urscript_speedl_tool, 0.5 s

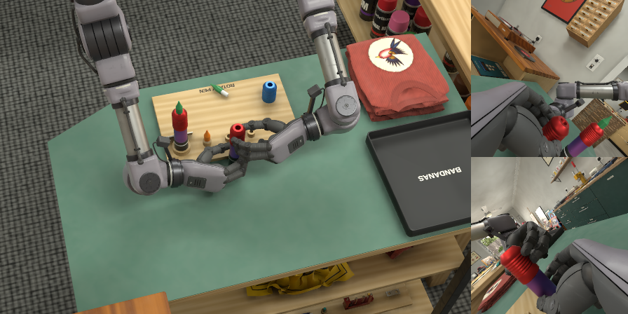R 36 1462 978, 61 23 76, 78 -1 -62, 22, tips 15 27 124, 22 65 125, 5 64 124, -12 43 55, -28 40 51. L 48 1400 981, -91 25 33, 34 0 94, 27, tips 14 -27 124, 22 -70 126, 5 -69 125, -11 -41 61, -27 -38 55. Base. Camera 2321, 2 83 55, 100 -3 0

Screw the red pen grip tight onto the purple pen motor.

speedl(in_tool([0.000, 0.000, 0.000, 0.00, 0.00, 0.00]), a=5) # right
rq_move(235) # right
set_thumb([0.000, 0.000, 0.000]) # right
set_index([0.000, 0.000, 0.000]) # right
set_middle([0.000, 0.000, 0.000]) # right
set_ring([0.000, 0.000, 0.000]) # right
set_little([0.000, 0.000, 0.000]) # right
speedl(in_tool([0.001, -0.005, 0.002, -0.44, 0.01, 0.10]), a=5) # left
rq_move(166) # left
set_thumb([0.000, 0.019, 0.003]) # left
set_index([0.000, -0.018, 0.002]) # left
set_middle([0.000, -0.015, 0.001]) # left
set_ring([0.000, 0.000, 0.000]) # left
set_little([0.000, 0.000, 0.000]) # left
set_base([0.000, 0.000, 0.000])
